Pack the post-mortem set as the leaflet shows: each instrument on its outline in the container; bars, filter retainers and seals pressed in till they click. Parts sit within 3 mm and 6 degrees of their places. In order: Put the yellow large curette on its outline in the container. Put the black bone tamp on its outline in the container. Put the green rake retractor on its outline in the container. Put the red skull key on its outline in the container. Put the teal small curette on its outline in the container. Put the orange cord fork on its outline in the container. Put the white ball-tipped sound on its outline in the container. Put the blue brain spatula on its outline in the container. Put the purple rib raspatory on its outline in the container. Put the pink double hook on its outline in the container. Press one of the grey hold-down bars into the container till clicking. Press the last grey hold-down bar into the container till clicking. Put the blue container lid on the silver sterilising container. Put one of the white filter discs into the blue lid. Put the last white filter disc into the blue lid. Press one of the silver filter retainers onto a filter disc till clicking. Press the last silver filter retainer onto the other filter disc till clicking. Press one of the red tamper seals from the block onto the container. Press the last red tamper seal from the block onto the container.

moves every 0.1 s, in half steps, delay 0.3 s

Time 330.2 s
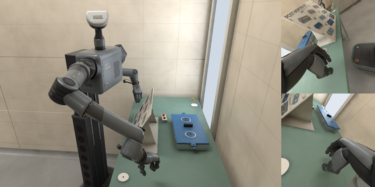C524 R504677432504600501577497564035t517521623i526572625m506573624r487540566e421573432 L485686640500600501463499593019t517471623i525435624m506436624r487460567e400610640

E504501
E521504
E551508
E585513
E614518
E632521
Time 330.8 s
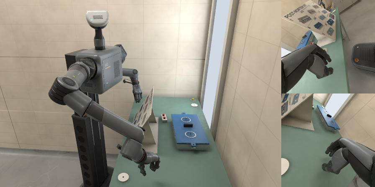C524 R504677432504600501577497564035t517521623i526572625m506573624r487540566e421573432 L485686640500600501463499593019t517471623i525435624m506436624r487460567e400610640

E637522
E627520
E604517
E570511
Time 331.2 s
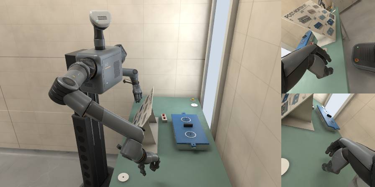C524 R504677432504600501577497564035t517521623i526572625m506573624r487540566e421573432 L485686640500600501463499593019t517471623i525435624m506436624r487460567e400610640

hold
hold
hold
hold
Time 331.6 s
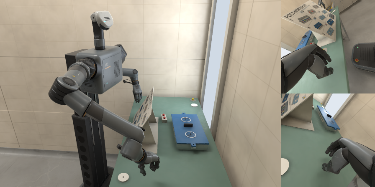C524 R504677432504600501577497564035t517521623i526572625m506573624r487540566e421573432 L485686640500600501463499593019t517471623i525435624m506436624r487460567e400610640

hold
hold
R496500501t500499500i500502500m500501500
R477506508t500493500i501507500m500507500
R455514515500498500500t500488500i501512500m500512500
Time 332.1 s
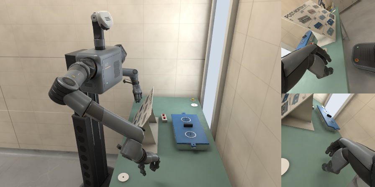C524 R504677432504600501577497564035t517521623i526572625m506573624r487540566e421573432 L485686640500600501463499593019t517471623i525435624m506436624r487460567e400610640

R430522524499494503500t500485500i501514500m500514500
R411530530499492503500i501510500
R408536533499492504500m500505500
R415536531499494504500
